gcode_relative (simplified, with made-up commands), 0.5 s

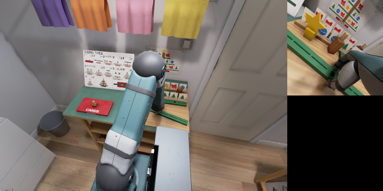R -49 -490 870, 3 -1 -100, -29 -96 0, 29, tips 15 23 124, 21 66 125, 4 67 125. Base. Head -80 47. Camera -46 94 1650, 12 -67 -73, -98 -17 0

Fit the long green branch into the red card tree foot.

G91 G1 X78.8 Y18.7 Z55.5 A-0.2 B0.0 C8.9 S14.3
